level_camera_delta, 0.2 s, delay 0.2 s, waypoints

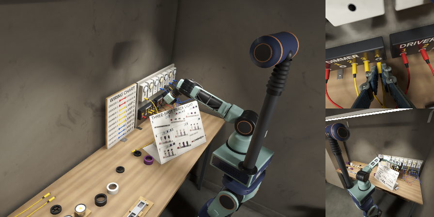R 62 925 1699, -53 81 26, 44 0 90, 11. Base. Camera 1036, 5 48 88, 99 -10 0

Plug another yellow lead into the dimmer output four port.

R491500505500499501489 B500500500
